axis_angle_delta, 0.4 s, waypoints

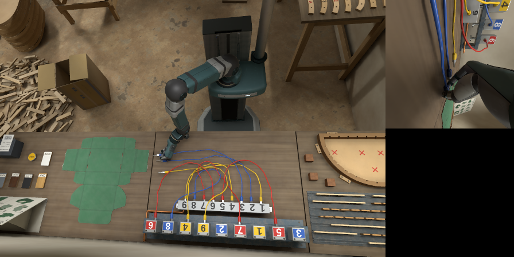R 422 -410 13, 1 -76 -64, 100 -4 7, 0, tips 13 36 124, 16 59 126, 7 43 72. Base. Camera 811 -19 1388, -37 -14 -92, -2 99 -14

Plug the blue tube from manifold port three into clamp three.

position: 1.2 2.8 8.3; rotation: -0.01 0.61 0.79 5.7; gripper: 0.0; thumb: 0.2 1.1 -0.3; index: 0.3 -1.2 -0.4; middle: 0.0 0.0 -0.4
